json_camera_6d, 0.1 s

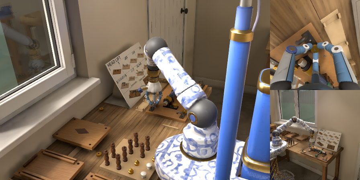R 111 79 1640, 4 88 48, 0 -48 88, 19, tips 0 -17 145, 15 6 145, -16 12 146. Base. Camera 893, -5 -88 -47
{"arm": {"position": [0.111, 0.079, 1.640], "rotation": [-0.999, 0.040, 0.018, -0.003, -0.475, 0.880], "gripper": 0.019, "thumb": [0.000, -0.017, 0.145], "index": [0.015, 0.006, 0.145], "middle": [-0.016, 0.012, 0.146]}, "base": [0.000, 0.000, 0.000]}

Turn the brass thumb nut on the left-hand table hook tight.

{"arm": {"position": [0.112, 0.079, 1.639], "rotation": [-0.875, -0.196, 0.442, 0.481, -0.437, 0.760], "gripper": 0.004, "thumb": [0.000, -0.008, 0.142], "index": [0.001, 0.003, 0.139], "middle": [-0.005, 0.000, 0.139]}, "base": [0.000, 0.000, 0.000]}
